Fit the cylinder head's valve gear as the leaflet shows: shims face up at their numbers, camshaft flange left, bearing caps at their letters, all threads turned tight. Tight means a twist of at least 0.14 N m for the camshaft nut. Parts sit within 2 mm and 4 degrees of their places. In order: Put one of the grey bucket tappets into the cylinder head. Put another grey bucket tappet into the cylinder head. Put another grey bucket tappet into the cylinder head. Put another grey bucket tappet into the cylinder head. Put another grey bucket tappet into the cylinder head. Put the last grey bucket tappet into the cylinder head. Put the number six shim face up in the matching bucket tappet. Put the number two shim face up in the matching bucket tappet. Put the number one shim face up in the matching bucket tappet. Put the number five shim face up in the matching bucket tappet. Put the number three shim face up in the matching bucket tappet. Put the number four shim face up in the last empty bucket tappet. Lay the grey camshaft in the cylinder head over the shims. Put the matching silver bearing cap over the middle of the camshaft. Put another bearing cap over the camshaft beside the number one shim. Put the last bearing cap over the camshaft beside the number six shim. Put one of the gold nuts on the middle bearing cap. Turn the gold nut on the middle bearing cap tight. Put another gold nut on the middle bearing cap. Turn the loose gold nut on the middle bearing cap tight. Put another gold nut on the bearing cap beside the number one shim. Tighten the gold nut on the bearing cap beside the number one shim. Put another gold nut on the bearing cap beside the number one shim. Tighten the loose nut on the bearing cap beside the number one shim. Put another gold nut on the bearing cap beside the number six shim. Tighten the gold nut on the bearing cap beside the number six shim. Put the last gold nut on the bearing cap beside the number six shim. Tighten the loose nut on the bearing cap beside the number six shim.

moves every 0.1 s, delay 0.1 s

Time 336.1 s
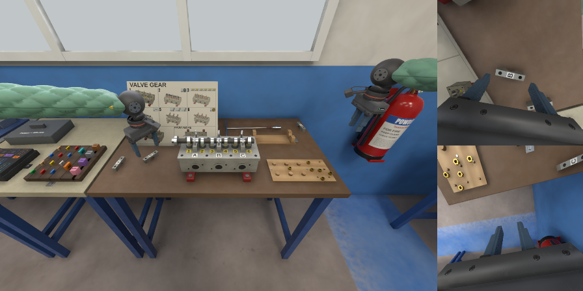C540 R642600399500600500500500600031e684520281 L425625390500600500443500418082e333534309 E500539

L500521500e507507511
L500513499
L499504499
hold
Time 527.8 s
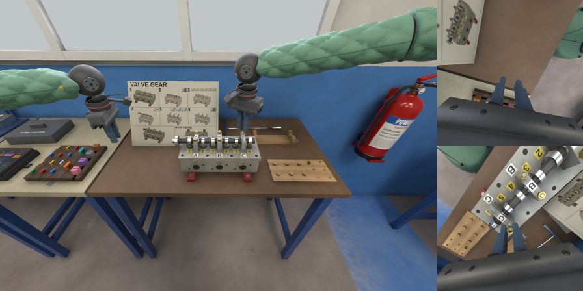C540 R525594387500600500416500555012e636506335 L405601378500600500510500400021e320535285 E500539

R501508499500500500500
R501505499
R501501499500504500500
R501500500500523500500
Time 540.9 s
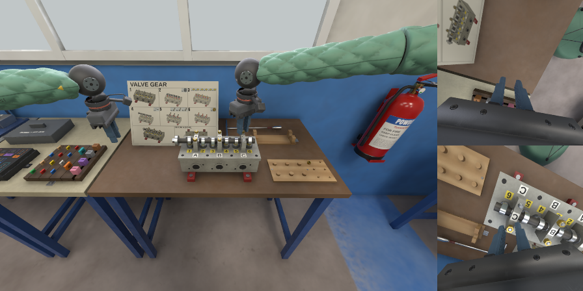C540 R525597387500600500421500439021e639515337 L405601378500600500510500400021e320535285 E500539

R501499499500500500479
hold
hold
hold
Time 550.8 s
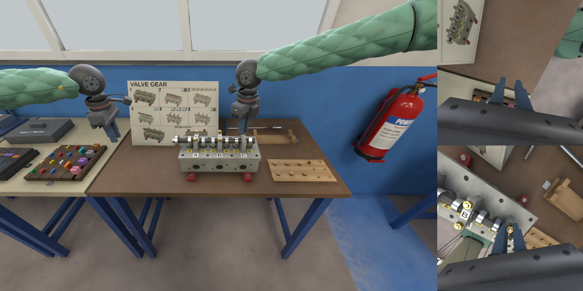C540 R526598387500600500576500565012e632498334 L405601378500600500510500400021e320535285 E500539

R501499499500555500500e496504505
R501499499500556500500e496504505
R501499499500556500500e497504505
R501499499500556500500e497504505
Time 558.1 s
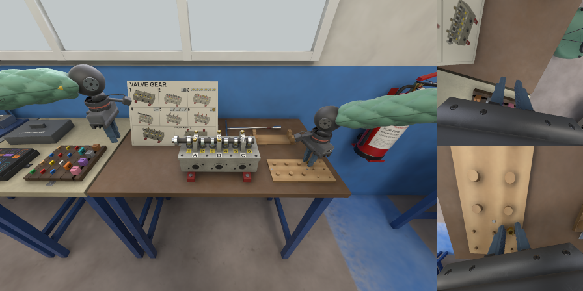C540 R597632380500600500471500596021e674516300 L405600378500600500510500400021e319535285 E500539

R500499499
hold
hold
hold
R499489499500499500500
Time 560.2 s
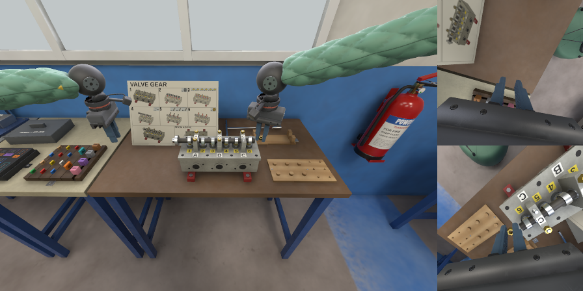C540 R538596374501600500408501538012e644493321 L405600378500600500510500400021e320535285 E500539

R466482497500485501500
R477492497500489501500
R489503498500495500500
R497506498500498500500
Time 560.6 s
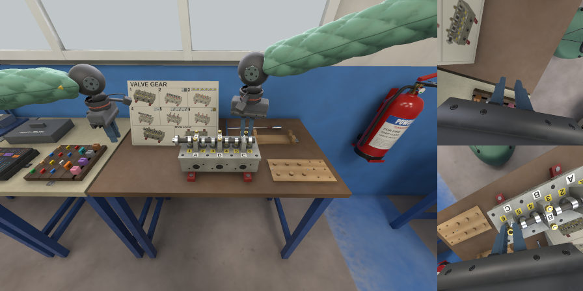C540 R526591373500600500402500521012e635490326 L405600378501600500510500400021e320535285 E500539

R500503499
hold
hold
hold
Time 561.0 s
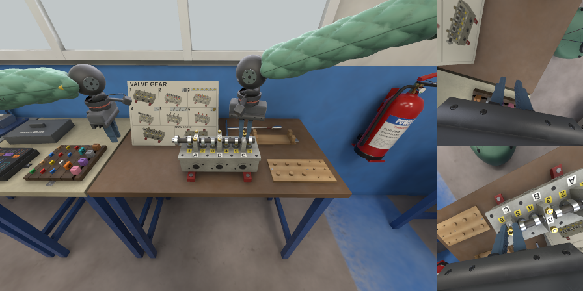C540 R525593373500600500402500520012e634491328 L405600378500600500510500400021e320535285 E500539

hold
hold
R502499499
hold
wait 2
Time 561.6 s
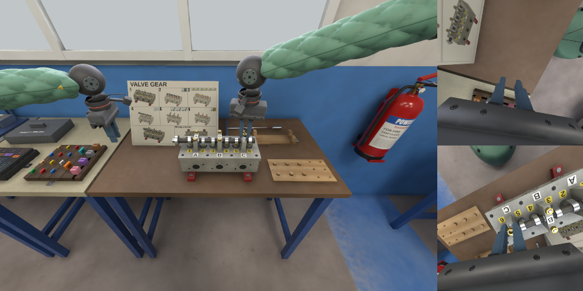C540 R525593373500600500402500520012e634491328 L405600378500600500510500400021e320535285 E500539

R501504499
R501509499
R502510499
R502508499
R501504499
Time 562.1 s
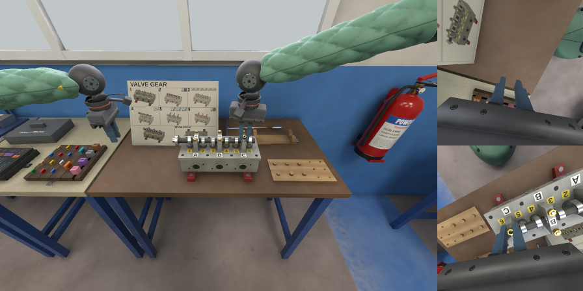C540 R525596373500600500402500520012e633492329 L405600378500600500510500400021e320535285 E500539

R501501499501503500500
R501500499500519500500
R500500500500536500500e493499505
R500500500500546500500e495504507
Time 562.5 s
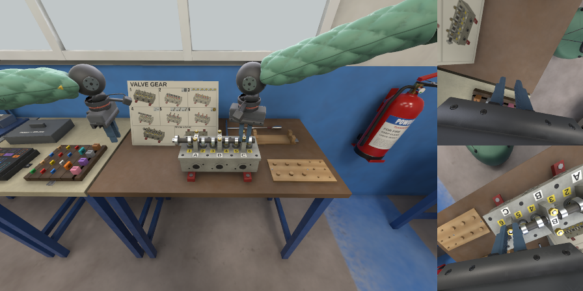C540 R525597374500600500404500529012e633491329 L405600378500600500510500400021e320535285 E500539

R500500501500549500500e497507507
R500500501500548500500e496506507
R500500501500547500500e496506507
R501500501500547500500e496506507
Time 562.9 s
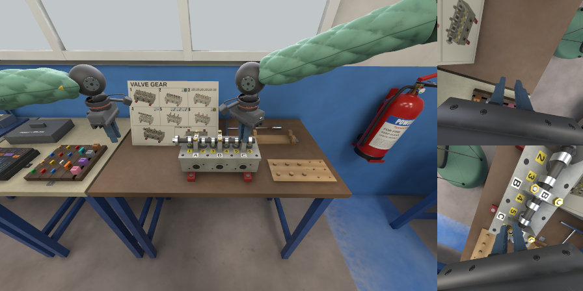C540 R525597374500600500444500583012e632492330 L405601378500600500510500400021e320535285 E500539

R501500501500548500500e497506506
R502500501500547500500e498505505
R502500501500548500500e496505506
R502500501500548500500e496505506
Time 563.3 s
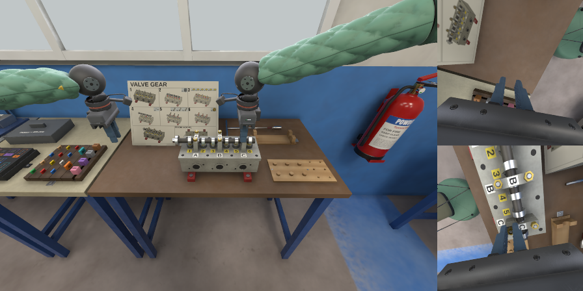C540 R524597375500600500509500600012e632492330 L405601378500600500510500400021e320535285 E500539

R503500501500548500500e496504505
R503500500500548500500e496503504
R503500500500548500500e495503505
R503500500500548500500e496503505
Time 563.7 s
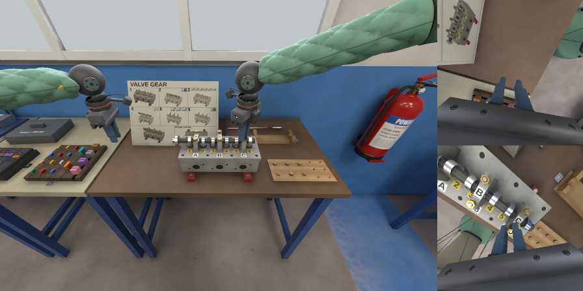C540 R525597376500600500569500572012e632492330 L405600378500600500510500400021e320535285 E500539

R504500499500549500500e497502504
R504500499500547500500e497502503
R504500499500547500500e497502503
R504500498500548500500e497501503
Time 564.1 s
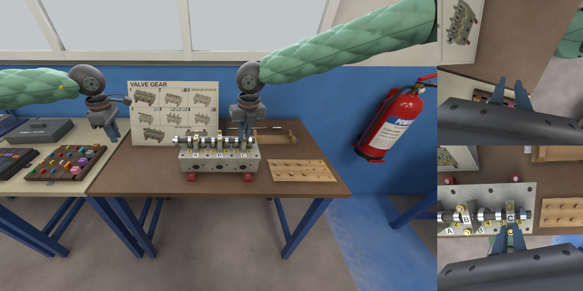C540 R526597376500600500599500511012e632492329 L405601378500600500510500400021e320535285 E500539

R503500498500548500500e497501504
R503500498500549500500e496501504
R503500497500548500500e497501503
R503500497500547500500e497501503
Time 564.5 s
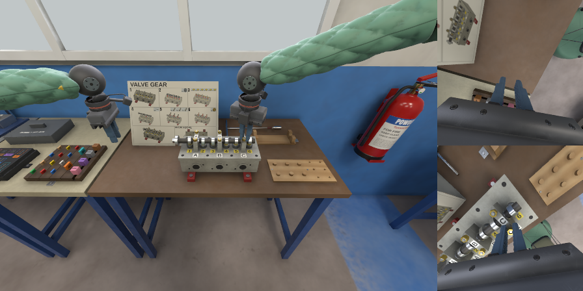C540 R526597376500600500584500446012e632491329 L405601378500600500510500400021e320535285 E500539

R503500497500548500500e497501503
R502500497500548500500e497502504
R502500497500545500500e497503504
R501500497500529501500
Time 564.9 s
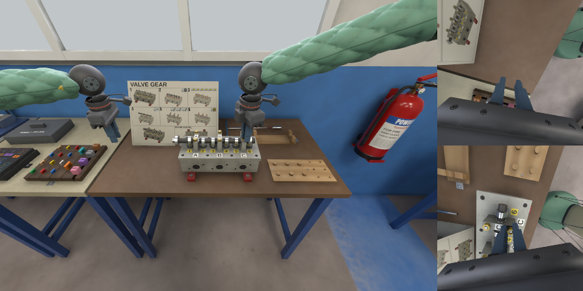C540 R527597375500600500531500405012e632490328 L405601378500600500510500400021e320535285 E500539

R501500498500512500500
hold
hold
R501500499500500500510
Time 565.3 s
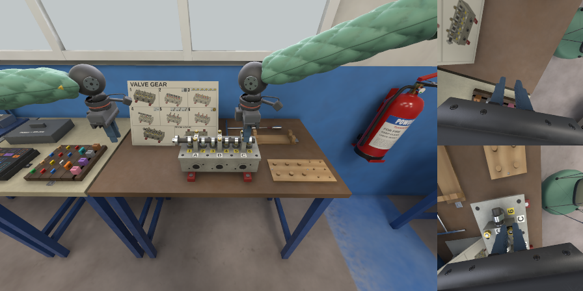C540 R527597375500600500505500400012e632489328 L405600378500600500510500400021e320535285 E500539

R501500499500500500509
hold
R501500499
R501499499500497500500
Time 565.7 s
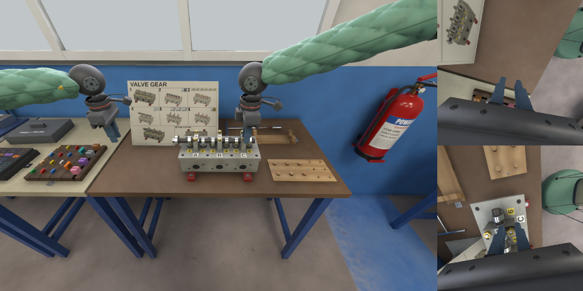C540 R527598375500600500505500400021e632489328 L405600378500600500510500400021e320535285 E500539

R500499499500482500500
R500498500500465500500e505518509
R500498501500456500500
R501499501500455500500
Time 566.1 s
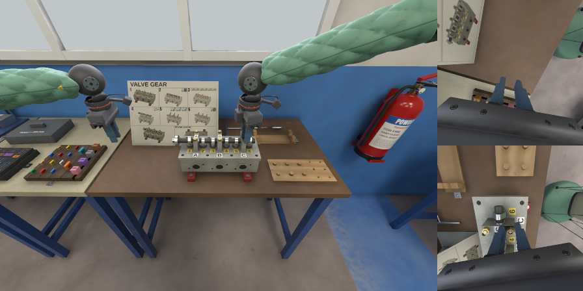C540 R527597375500600500531500405021e634492329 L405600378500600500510500400021e320535285 E500539

R500499500500455500500e504519510
R499499499500455500500
R499499500500455500500e503519509
R499499500500455500500
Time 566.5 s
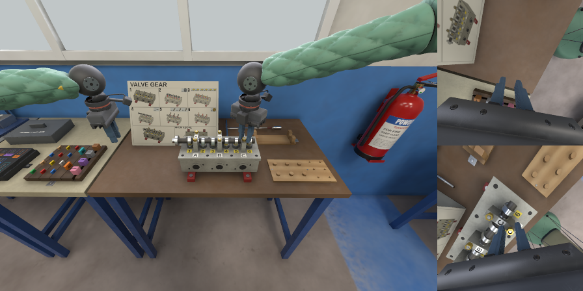C540 R526598375500600500582500443021e636499331 L405601378500600500510500400021e320535285 E500539

R499499499500455500500e503518508
R499498499500454500500
R500499498500454500500e502517508
R500499498500456500500
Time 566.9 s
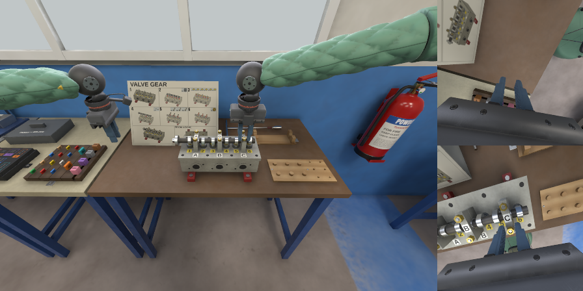C540 R526598376500600500600500505021e638504332 L405600378500600500510500400021e320535285 E500539

R500499498500455500500e495498503
R500498498500454500500
R500497498500455500500
R501499498500455500500
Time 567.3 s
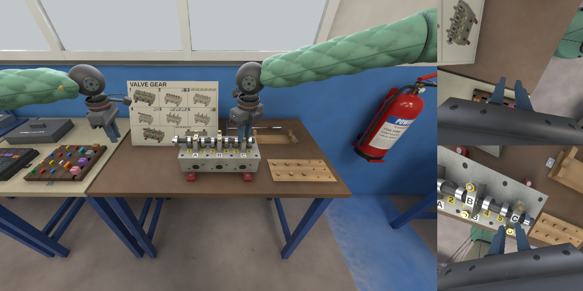C540 R525597375500600500576500565021e638504333 L405601378500600500510500400021e320535285 E500539

R501499498500455500500e495498503
R501499498500455500500
R501498498500455500500
R501499498500454500500
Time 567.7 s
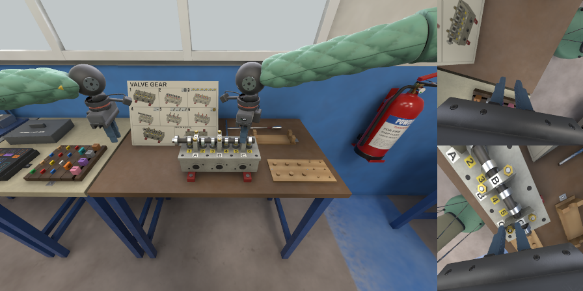C540 R525597375500600500522500597021e638504333 L405601378500600500510500400021e320535285 E500539

R501499498500454500500e497501503
R501499498500454500500e495496502
R501498498501454500500
R502498499501456500500
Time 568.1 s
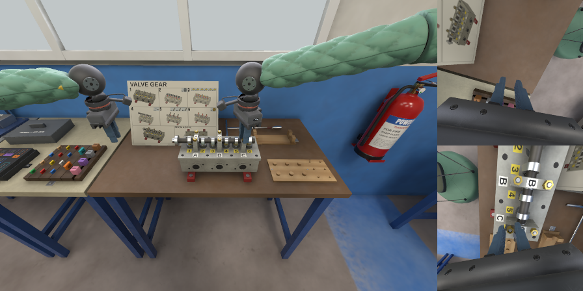C540 R525597374500600500457500590021e638504333 L405600378500600500510500400021e320535285 E500539

R502499499500455500500e498503503
R502499499500455500500e496499503
R501498499500455500500
R502499499500455500500
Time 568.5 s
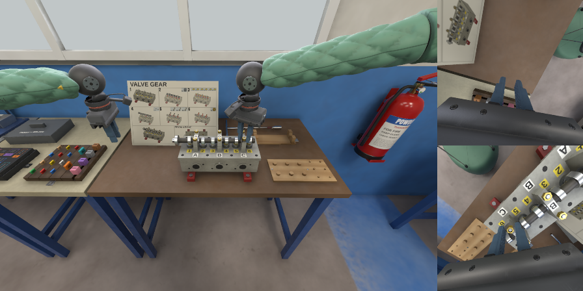C540 R525597374500600500411500546021e639504332 L405600378500600500510500400021e320535285 E500539

R502499499500455500500e496502503
R501499500500455500500e495496502
R500498499500455500500
R501499499500458500500
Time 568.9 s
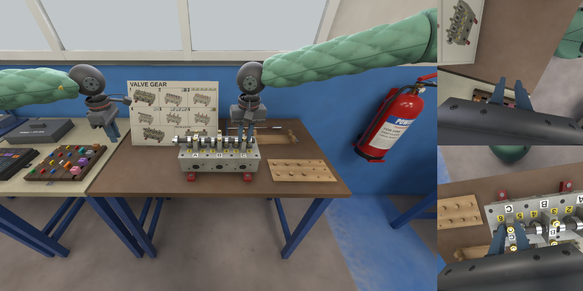C540 R526597375500600500402500482021e639504332 L405600378500600500510500400021e320535285 E500539

R501499499500472500500
hold
R501498499
R501498499500500500479
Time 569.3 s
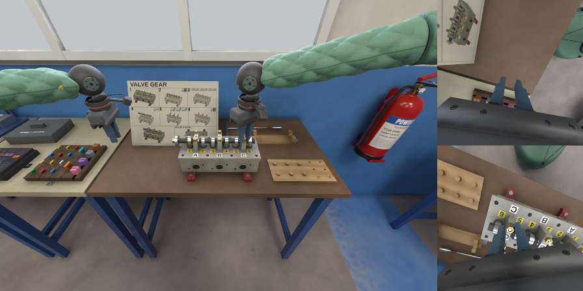C540 R526597375500600500416500445021e639506333 L405601378500600500510500400021e320535285 E500539

hold
hold
hold
hold
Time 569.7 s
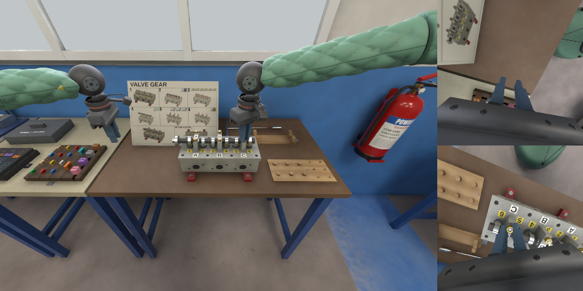C540 R526597375500600500416500445012e639506333 L405601378500600500510500400021e320535285 E500539

hold
R501499499501504501500e499506504
R501499499501522501500
R501499499500542500500e493494502
R501499499500552500500
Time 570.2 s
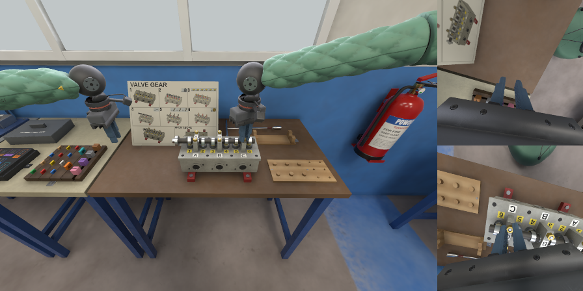C540 R525597375500600500407500463012e639506333 L405601378500600500510500400021e320535285 E500539

R501499499500554500500
R501499499500554500500e489487501
R501499499500555500500
R502499499500554500500
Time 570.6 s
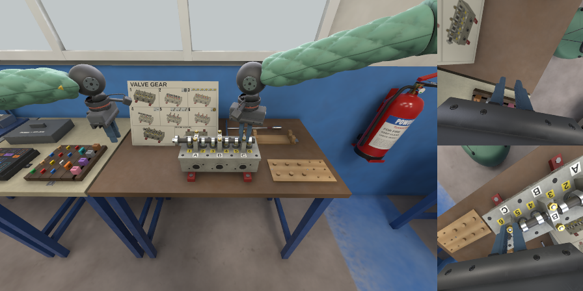C540 R526597375500600500408500539012e637499331 L405601378500600500510500400021e320535285 E500539

R502499499500554500500e488486500
R502499499500555500500
R502499499500554500500e491494502
R502499499500555500500e495501504
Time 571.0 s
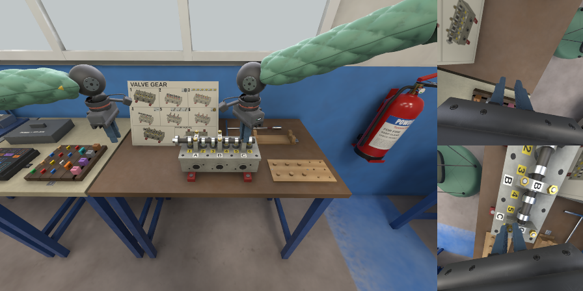C540 R526597375500600500463500593012e633492329 L405601378500600500510500400021e320535285 E500539

R502499499500554500500e497504505
R502499499500554500500e496503505
R502499499500555500500e496504505
R502499499500554500500e497504505
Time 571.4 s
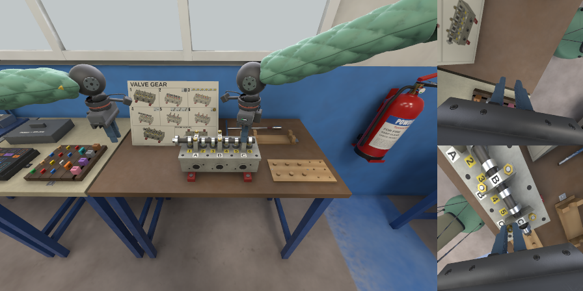C540 R526597375500600500539500592012e632491329 L405601378500600500510500400021e320535285 E500539

R502499499500555500500e497504505
R502499499500553500500e497504505
R502499499500555500500e497504505
R502499499500555500500e497504505
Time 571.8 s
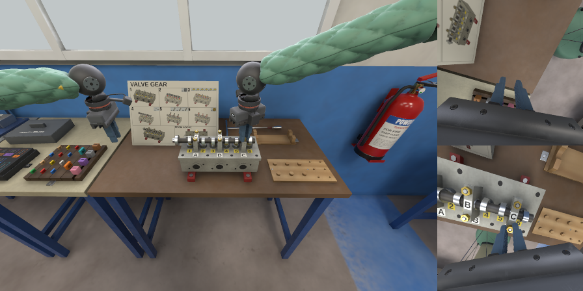C540 R526597375500600500593500538012e632491329 L405600378500600500510500400021e320535285 E500539

R501499498500554500500e497504505
R501499498500554500500e497504505
R501499498500554501500e497504505
R501499498500555501500e497504505
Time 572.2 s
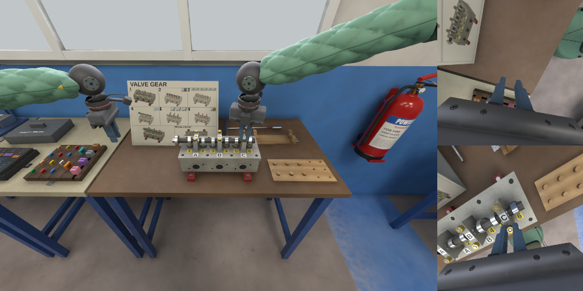C540 R526597375500600500592500462012e632491329 L405600378500600500510500400021e320535285 E500539

R501499499500554500500e497504505
R501499499500554500500e497504505
R501499499500552500500e497504505
R501499499500532500500
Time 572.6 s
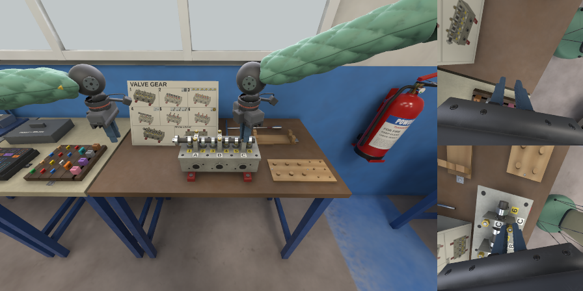C540 R526597375500600500538500407012e632491329 L405600378500600500510500400021e320535285 E500539

R501499499500512500500
hold
hold
R501499499500500501510
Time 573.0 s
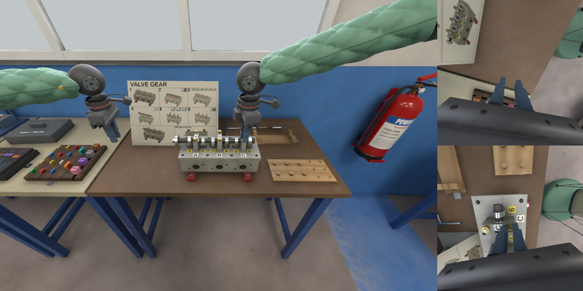C540 R526597375500600500520500402012e632490329 L405600378500600500510500400021e320535285 E500539

R501499499500500501509
hold
hold
R501499499500496500500
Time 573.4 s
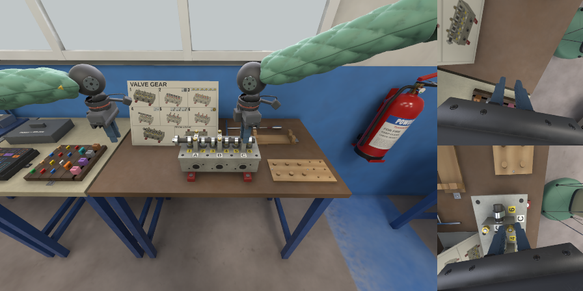C540 R526597375500600500520500402021e632490329 L405600378500600500510500400021e320535285 E500539

R501499499500477500500e502513508
R501499499500457500500
R501499499501446500500e507523510
R501499499501445500500
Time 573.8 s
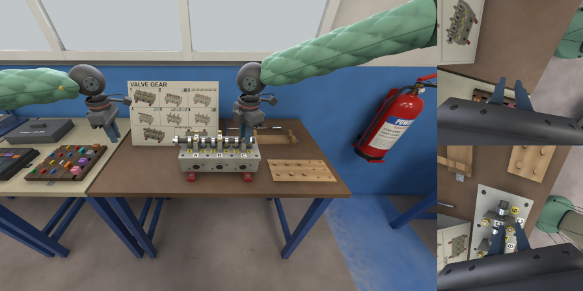C540 R526598375500600500557500418021e634494330 L405601378500600500510500400021e320535285 E500539

R501499499500444500500e506523509
R501499499500444500500
R501499499500444500500e505521508
R501498498500445500500e504520508
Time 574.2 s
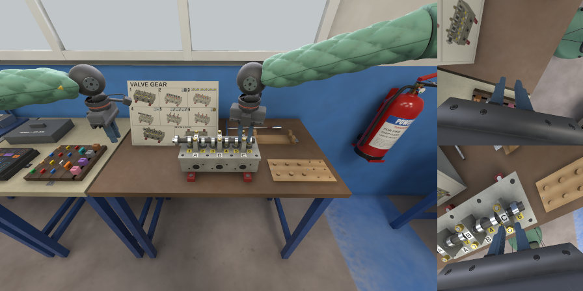C540 R526598375500600500599500484021e638501332 L405601378500600500510500400021e320535285 E500539

R501499499500444500500
R501499499500445500500e502518507
R501499499501444500500
R501499499501445500500e502518507
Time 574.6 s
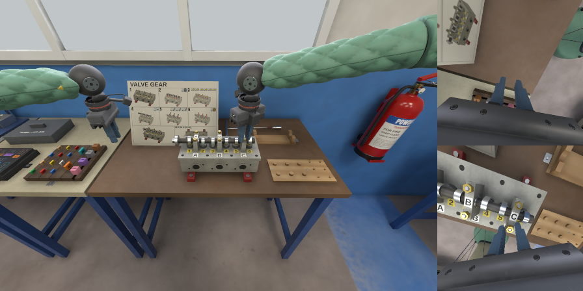C540 R526597375500600500580500560021e640508333 L405600378500600500510500400021e320535285 E500539

R501498499500443500500
R501499499500444499500e501516507
R501499499500444500500
R500499499500445500500
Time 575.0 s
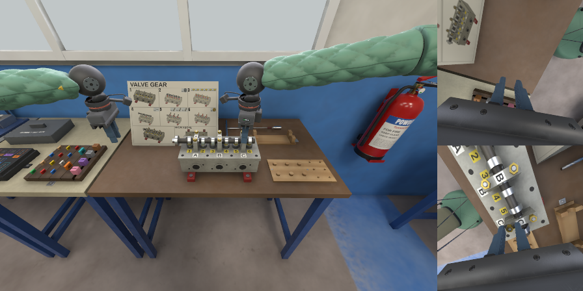C540 R526597375500600500512500599021e642513334 L405601378500600500510500400021e320535285 E500539

R501498499501444500500
R501498499501443500500
R501499499500444500500
R501499499500444500500
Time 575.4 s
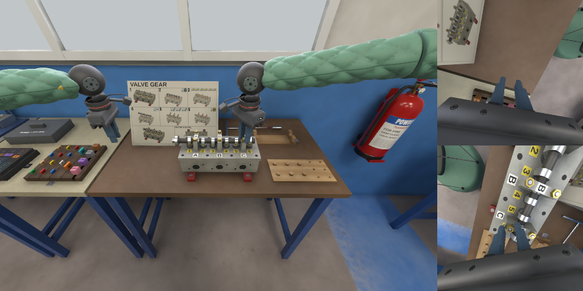C540 R526597375500600500436500577021e643516335 L405601378500600500510500400021e320535285 E500539

R501500499500444500500e497503504
R501499499500443500500
R501499499500445500500
R501499498501445500500e496502503
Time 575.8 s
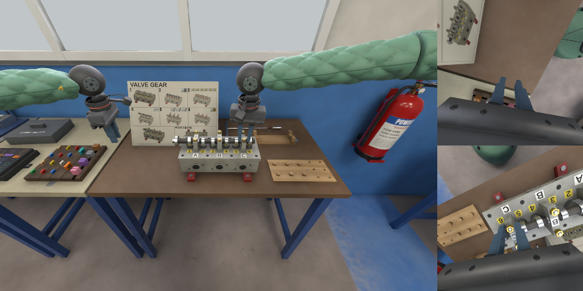C540 R526598375500600500400500508021e643516335 L405601378500600500510500400021e320535285 E500539

R501499499501444500500
R501498499500449500500
R501499499500466500500
hold
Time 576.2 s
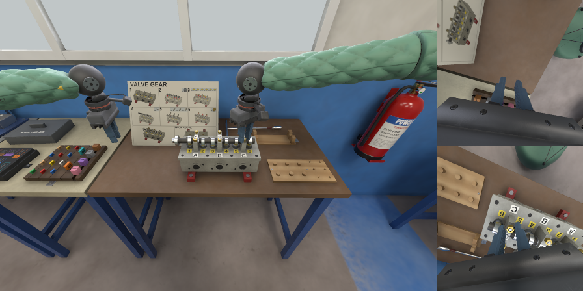C540 R526598375500600500422500437021e643516335 L405601378500600500510500400021e320535285 E500539

hold
R501498499500500500479
hold
hold
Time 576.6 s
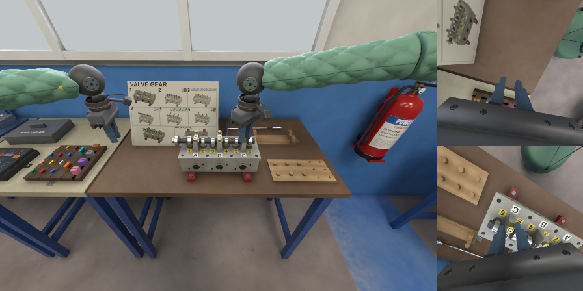C540 R526598375500600500425500433017e643517335 L405601378500600500510500400021e320535285 E500539

hold
R501499499500504500500
R501499499500523500500
R501499499500543500500
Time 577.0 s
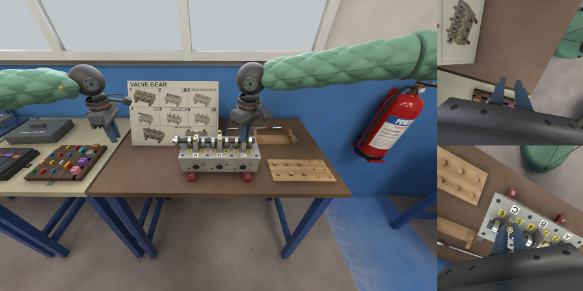C540 R525598375500600500422500437012e643516335 L405601378500600500510500400021e320535285 E500539

R501499499500553500500e493490501
R501499499500556500500
R502499499500556500500e493491501
R501499499500556500500
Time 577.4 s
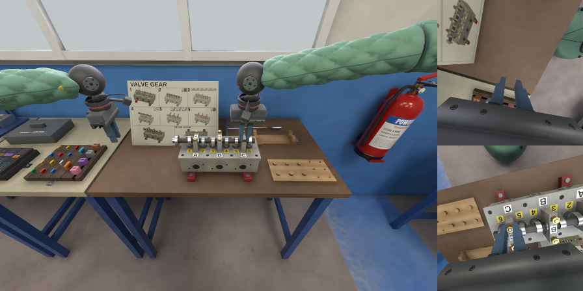C540 R526597375500600500400500508012e641511334 L405600378500600500510500400021e320535285 E500539

R501499499500555500500e493490501
R501499499500555500500
R501499499500556500500e491489501
R502499499500557500500
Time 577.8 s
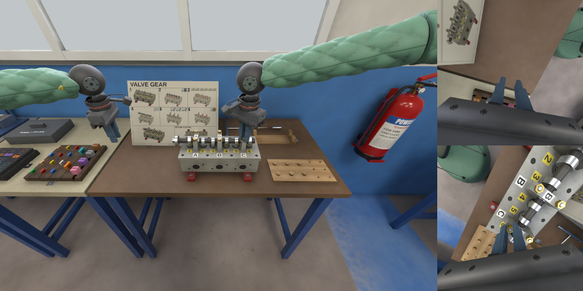C540 R525597375500600500436500577012e639505333 L405600378500600500510500400021e320535285 E500539

R502499499500556500500e490488501
R502499499500556500500
R501499499500555500500e488486501
R501499499500556500500
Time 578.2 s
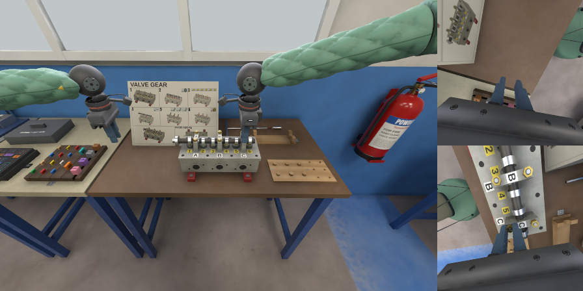C540 R526598375500600500512500599012e636499331 L405601378500600500510500400021e320535285 E500539

R501499499500556500500e486485500
R502499499500556500500e488490501
R502499499500557500500e492498503
R502499499500555500500e495502504
